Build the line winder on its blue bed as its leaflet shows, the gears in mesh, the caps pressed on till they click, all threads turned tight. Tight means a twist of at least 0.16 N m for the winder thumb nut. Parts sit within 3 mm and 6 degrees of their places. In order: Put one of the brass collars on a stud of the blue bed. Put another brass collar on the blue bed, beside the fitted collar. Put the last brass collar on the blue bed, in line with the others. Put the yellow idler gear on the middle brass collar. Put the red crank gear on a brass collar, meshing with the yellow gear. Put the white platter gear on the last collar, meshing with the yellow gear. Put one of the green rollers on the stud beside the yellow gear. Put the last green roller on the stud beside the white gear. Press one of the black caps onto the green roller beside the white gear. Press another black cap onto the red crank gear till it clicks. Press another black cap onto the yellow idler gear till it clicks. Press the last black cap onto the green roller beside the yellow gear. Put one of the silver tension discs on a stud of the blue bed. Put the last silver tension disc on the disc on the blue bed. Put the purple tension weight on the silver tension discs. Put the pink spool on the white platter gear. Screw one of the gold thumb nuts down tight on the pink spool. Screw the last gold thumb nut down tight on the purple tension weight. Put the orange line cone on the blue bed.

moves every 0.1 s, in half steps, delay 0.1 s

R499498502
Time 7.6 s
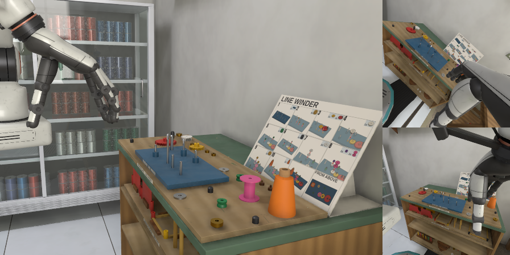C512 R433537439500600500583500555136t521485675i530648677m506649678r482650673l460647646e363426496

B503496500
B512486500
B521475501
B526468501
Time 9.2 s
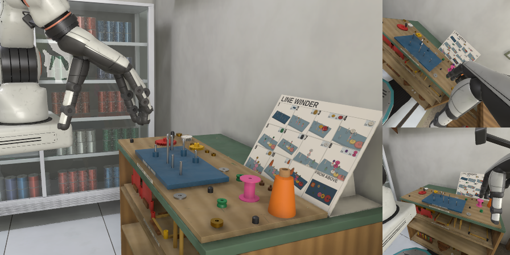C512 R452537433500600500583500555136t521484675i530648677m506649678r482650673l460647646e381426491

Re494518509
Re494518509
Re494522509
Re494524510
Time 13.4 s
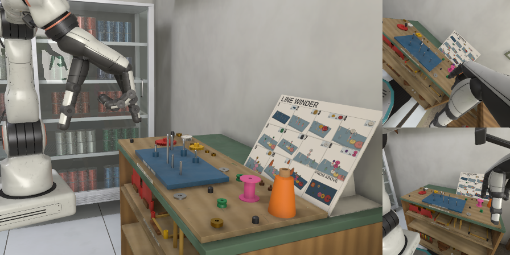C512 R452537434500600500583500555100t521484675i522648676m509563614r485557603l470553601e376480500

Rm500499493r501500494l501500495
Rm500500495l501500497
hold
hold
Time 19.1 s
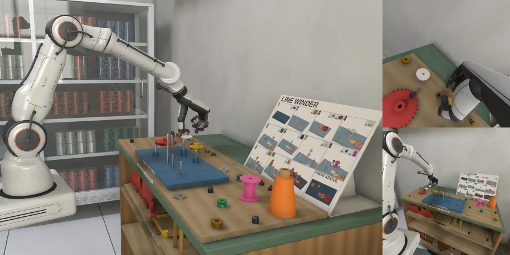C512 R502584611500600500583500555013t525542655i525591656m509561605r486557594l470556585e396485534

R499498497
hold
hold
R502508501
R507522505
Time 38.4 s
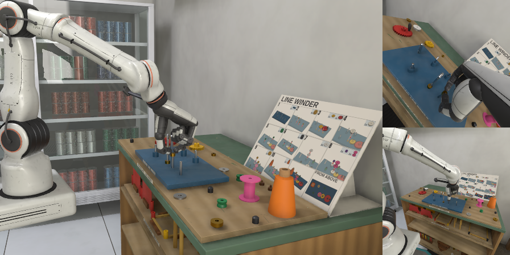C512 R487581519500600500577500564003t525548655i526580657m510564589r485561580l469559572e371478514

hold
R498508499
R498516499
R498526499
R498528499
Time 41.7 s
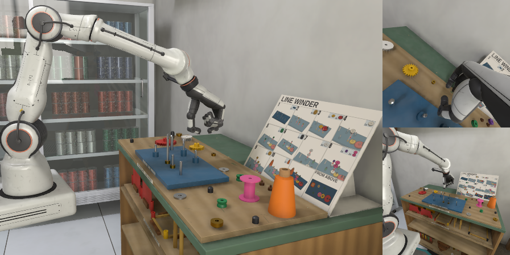C512 R515573559498600499590502544014t525542655i525591657m509562605r486558594l469556584e391481520

R531560547501508496500
R522556532501506496500
R510546517
R504534506
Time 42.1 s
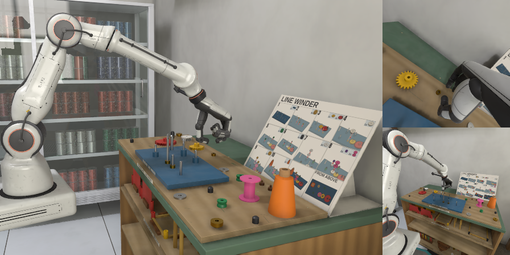C512 R523587571499600500593502538014t525542655i525591657m509562605r486558594l469556584e403486526

R500518500
R499506497
hold
hold
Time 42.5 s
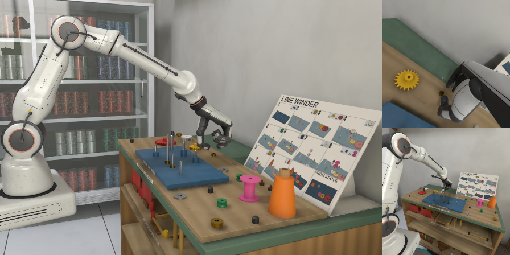C512 R523590572499600500593500538014t525542655i525591657m509562605r486558594l469556584e403486526

R501508503
R504516506
R504524506
R501526503
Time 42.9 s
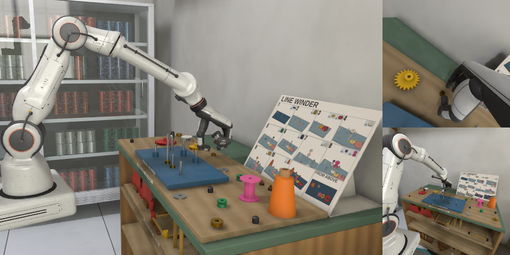C512 R524593573500600500593500538014t525542655i525591657m509562605r486558594l469556584e405487527

R498524499
R498516499
R498508499
hold
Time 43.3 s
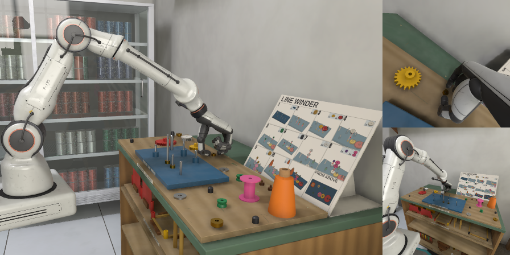C512 R524597573500600500593500538013t525542655i525591656m509562605r486558594l469556584e407488527

hold
R496494499
R498486499i499501501
R498486499
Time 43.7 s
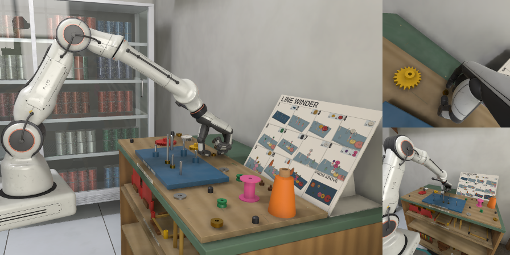C512 R524597573500600500593500538013t525542655i525591657m509562605r486558594l469556584e406488527

hold
hold
hold
Rt500505500i501494500
hold
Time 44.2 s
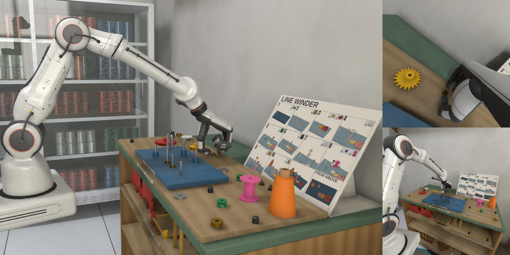C512 R524596573500600500593500538012t525543655i524590657m509562605r486558594l469556584e406488527

Ri501494500
Rt500502500i501494500
Rt500502500i501494500
Rt500503500i501494500
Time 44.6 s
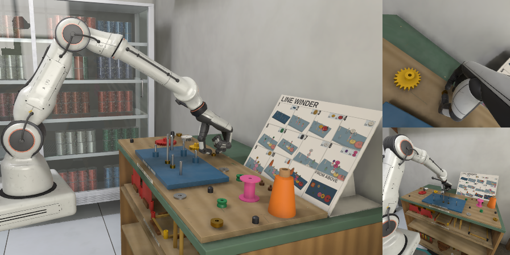C512 R524596573500600500593500538003t525548655i526582657m509562605r486558594l469556584e406488527

Rt499504500i500494500
Rt500500499i500499499
Rt500502498i500497498m500500499r500500499l501500499
Rt501504497i501495496m500500496r500500496l501501496
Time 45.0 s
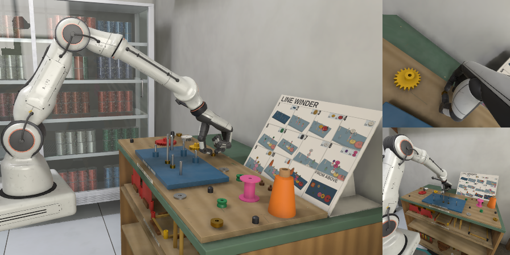C512 R524596573500600500593500538001t524548655i526579657m509562605r486558594l469556584e406488527

R500492500t501505498m500499495
R498484499t501506498i501494498m500500495r500500496l501501496
R496474494i501495498m500500495r500500496l501501497
R493464484m500500496r500501496l501501497
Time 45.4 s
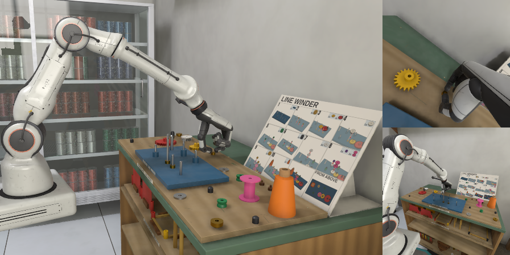C512 R524593573500600500593500538001t524548655i526579657m509562598r486558588l470557579e405487526

R487456467m500500496r500501496l500501497
R476452447m500500496r500501496l500501497
R467450426m500500496r500501496l500501497
R461454413m500501496r500501496l500501497
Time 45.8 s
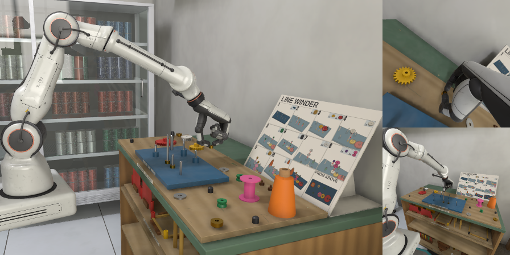C512 R519583562500600500593499538001t524548655i526579657m509562593r486559583l470559575e396483522

R459458404
R459466404m500502498r499502498l500500498
R458470401
R456474399
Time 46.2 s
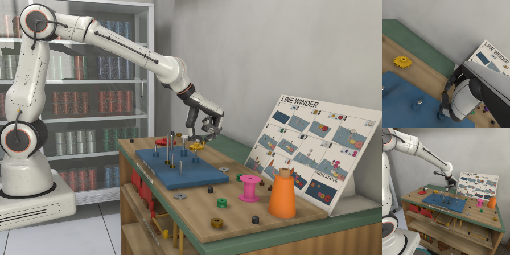C512 R511576541501600501593499538002t524548655i526579657m509564590r486561580l469559572e383480516

R456478399
R456482399
R456488399
R458496401
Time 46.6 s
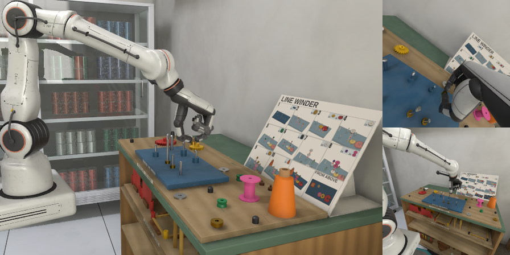C512 R502572520501600501593499538002t524548655i526579657m509564590r485561580l469559572e374478514

R461506409
R466516424
R475522443
R485526466
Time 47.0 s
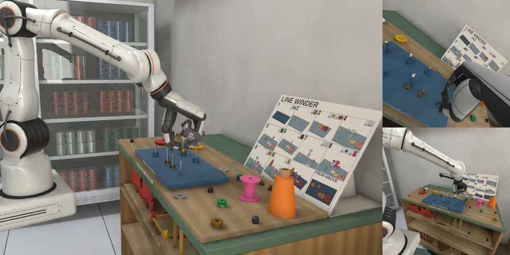C512 R495574503501600501593499538002t524548655i526579657m509564590r485561580l469559572e371478514

R493524484
R498512495
hold
hold
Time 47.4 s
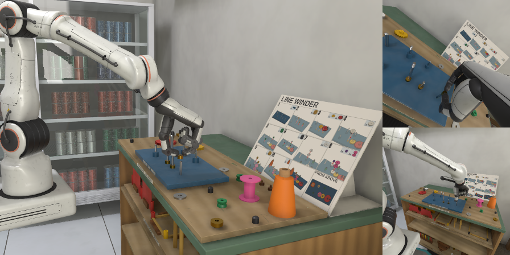C512 R494577501500600500593500538002t524548655i526579657m509564590r485561580l469559572e373478513

R501502503
R501506503
R502510501
R500510500
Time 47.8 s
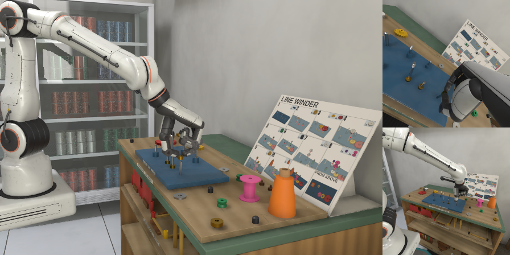C512 R494579501500600500593500538002t524548655i526579657m509564590r485561580l469559572e373478513

R499510502
R497510501
hold
R498502499
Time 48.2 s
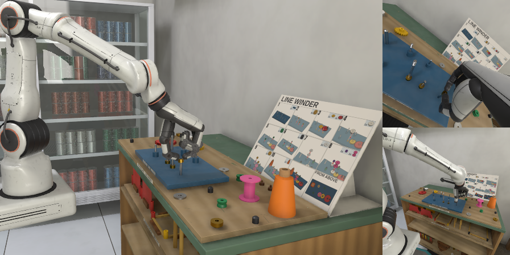C512 R494581501500600500593500538002t524548655i526579657m509564590r485561580l469559572e374478513

hold
hold
R500508500
R500518500
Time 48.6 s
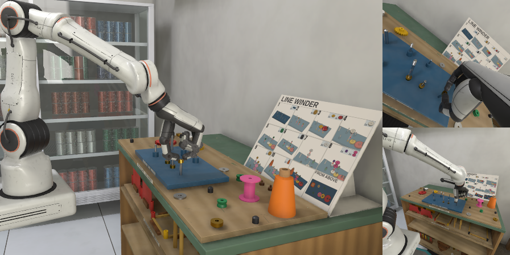C512 R494581501500600500593500538002t524548655i526579657m509564590r485561580l469559572e374478513

R498524499
R498528499
R497530501
R497526501
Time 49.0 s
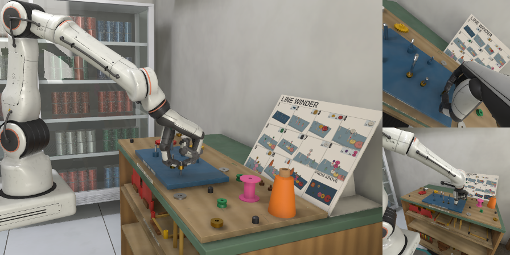C512 R494588501499600500593500538002t524548655i526579657m509564590r485561580l469559572e377479512

R497518501
R500514500
hold
hold
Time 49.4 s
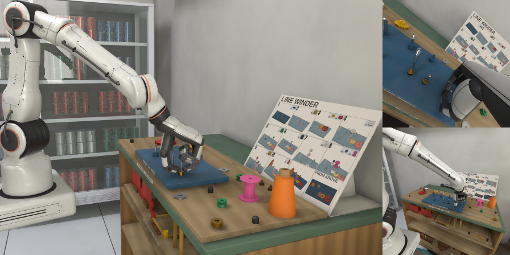C512 R494591501499600500593500538002t524548655i526579657m509564590r485561580l469559572e379479511

R497498501
hold
Rt501504498i500496498m500500499
Rt500501499i500498499m500500499
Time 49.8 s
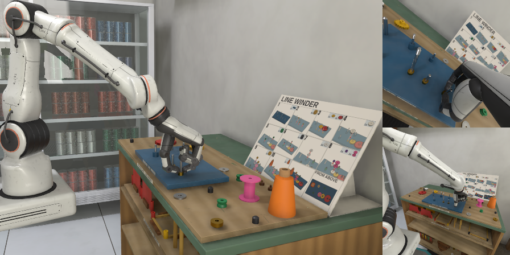C512 R494591501500600500593500538002t524548655i526580657m509564589r485561580l469559572e378479511

R500498500t500499500i500501500m500500501
R500496500t500498500m500500501
R500492500t500498500i500503500
R498482499t500494500i499508500m500499506r500499502l501498504
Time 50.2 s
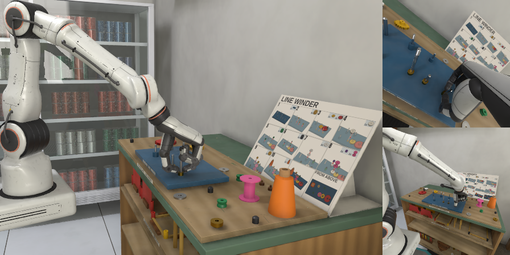C512 R494590501500600500593500538004t524547655i526580657m509564590r485561580l469559572e378479511

R499468502t500490501i499513499m500498510r500497509
R500448506t500493500i499510499m500498510r500499507l501497508
R502430516500502500500t500498500m500500508r500499503l500499505
R506424539500504500500i499501500r500500503
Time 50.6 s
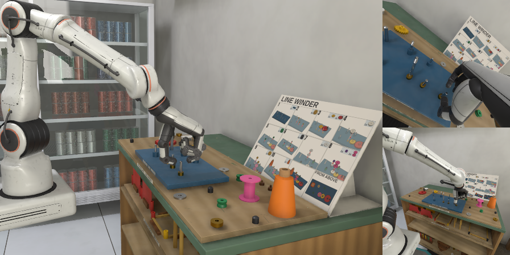C512 R494580503500600500593500537017t524539655i525593656m509562602r486559587l469556580e373478513

R509424564500506500500m500500503l501500502
R512440584499506502500r500500503l501500502
R515454598500508500500r500500503l501500502
R515472607500508500500r500500503l500500503
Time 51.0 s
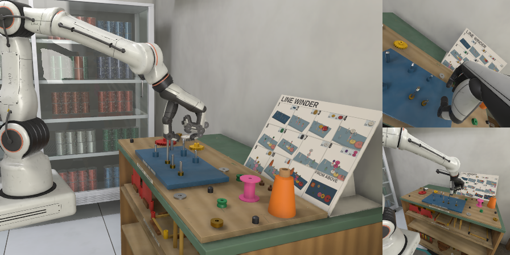C512 R496568517500600499594500533017t524539655i524594656m509561605r486558590l469556582e368478515

R515482609500510500500r500499502
R516492612503510499500r500499502l501499502
R516498610503510499500
R515508609503510499500
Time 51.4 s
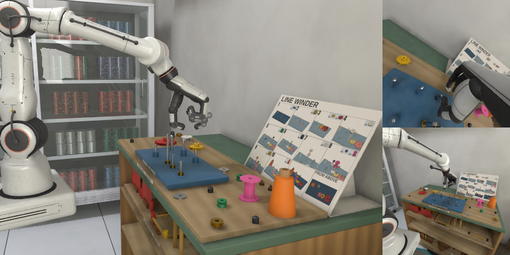C512 R500564544499600499597501525017t524539655i524594656m509561605r486557594l470555585e370478515

R516512610501508498500
R515518609503508499500
R515522609503510499500
R513530607503510499500
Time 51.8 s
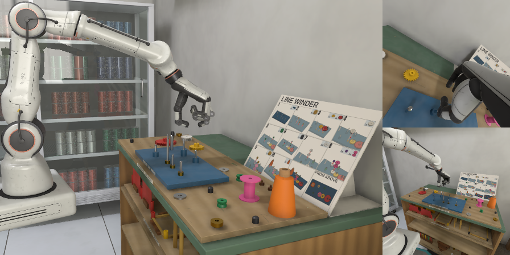C512 R504568568499600499598501518017t524539655i524594656m509561605r486557594l470555585e379479520

R513536602503508499500
R513542598503508499500
R514548589501508498500
R510552573501508498500
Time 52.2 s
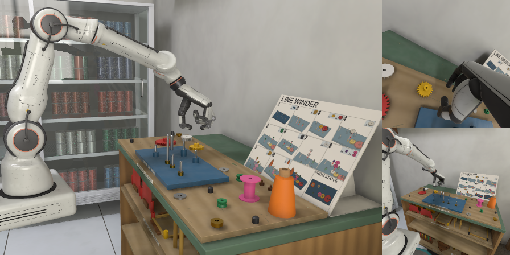C512 R506576587499600499599501512017t524539655i524594656m509561605r486557594l470555585e388481526

R507552552
R503544529503502497500
R502534512
R499518502
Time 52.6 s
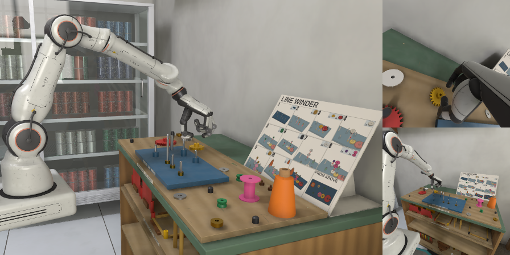C512 R508587598500600499600500509017t524539655i524594656m509561605r486557594l470555585e396485535

hold
hold
hold
hold
R497508497
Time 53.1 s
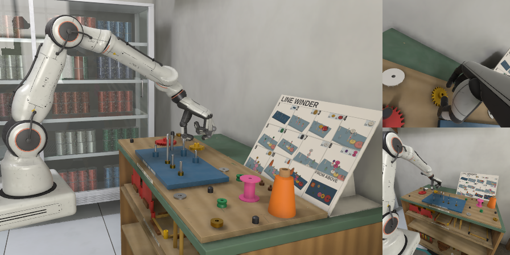C512 R508588598500600500600500509017t524539655i524594656m509561605r486557594l470555585e396485535

R497516497
R496524499
R498524499
R498520499
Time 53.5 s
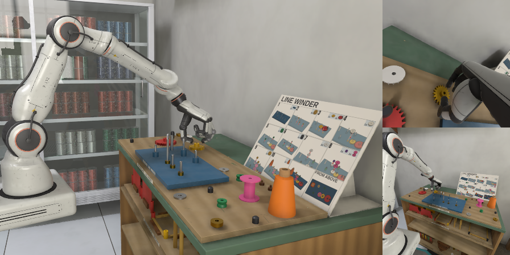C512 R507592598500600500600500509017t524539655i524594656m509561605r486557594l470555585e397486535

R499512497
R499506497
hold
hold
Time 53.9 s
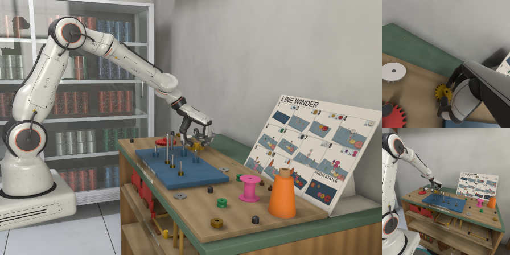C512 R508595598500600500600500509017t524539655i524593656m509561605r486557594l470555585e398486536

Rt500503499i500498500
Rt500508499i501492500
Rt500501500i500499500
Rt500502499i500498499m500500499r500500498l500501498
Rt501504498i501496498m500500496r500500496l501500496
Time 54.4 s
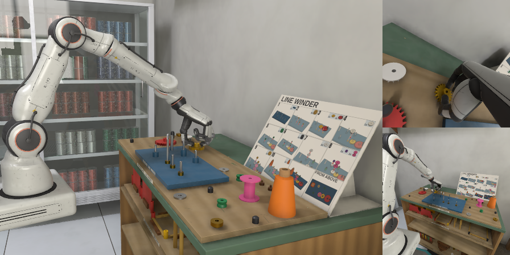C512 R508595598500600500600500509011t524543654i525590656m509561605r486557593l470555585e398486536

Rt501507498i501494498m500500495r500500496l501501496
Rt501506498i501495498m500500495r500500496l501501496
Rt500505499i500496499m500500495r500500496l501501496
R498494499i500495499m500500496r500501496
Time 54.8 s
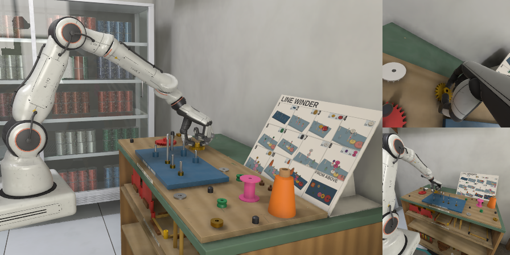C512 R508595598500600500600500509004t525548653i526586655m509562599r486557588l470556580e398486536

R497482497i501495499m500500496r500501496l500501497
R497466490t501505498i501494498m500500496r500501496l500501497
R493450474t501506498i501494498m500500496r500501496l500501497
R487442456m500501496r499501496l500501497
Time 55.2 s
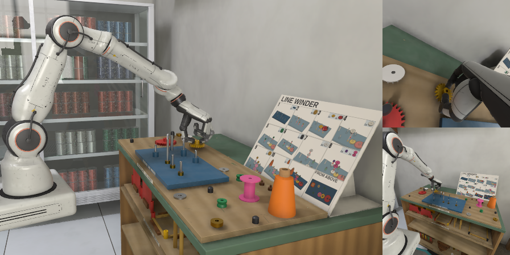C512 R507590596500600500600500509004t525548653i525585655m509562593r486558583l470558575e397485535

R483436435i501494498r499501497
R479438423i501493497m500502498r499502498l500501498
R476438409
R473442405
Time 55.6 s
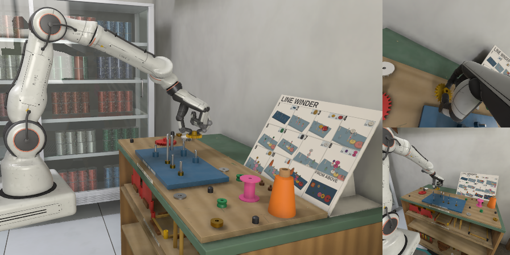C512 R503576580501600500600499509005t525548654i525585656m509564589r485560580l469559572e383480523

R473448401
R474454403
R474456399
R472460398
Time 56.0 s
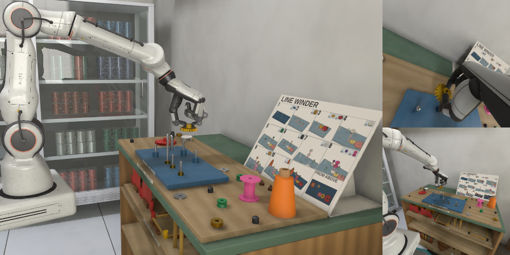C512 R497565558501600501600499509005t525548654i525585656m509564589r485560580l469559572e369478515

R472468398499502504500
R472472396
R471482394
R470494391
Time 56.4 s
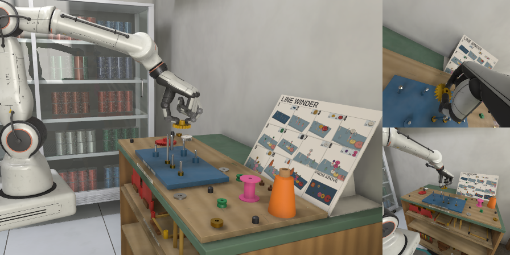C512 R491560536500600501600499509005t525548654i525585656m509564589r485560580l469559572e357479513

R474520403
R478544416497500501500
R487560447
R494566476
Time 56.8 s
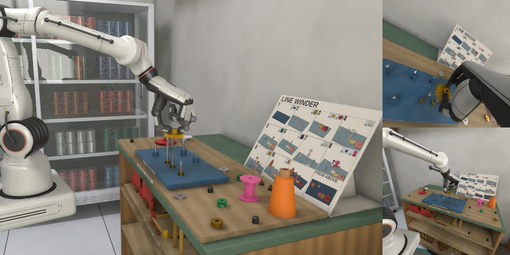C512 R486567519500600501600500509005t525548654i525585656m509564589r485560580l469559572e353479516

R499556493
R499540497
R500518500
R499506502
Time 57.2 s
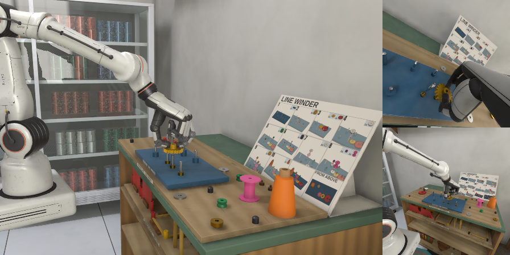C512 R486576518500600500600500509005t525548654i525585656m509564589r485560580l469559572e356479516

hold
hold
R498502499
R497506501
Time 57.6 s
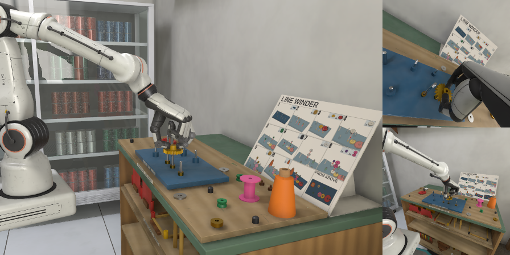C512 R486577518500600500600500509005t525548654i525585656m509564589r485560580l469559572e356479515

R497508501
R498510499
R501510498
R500512500
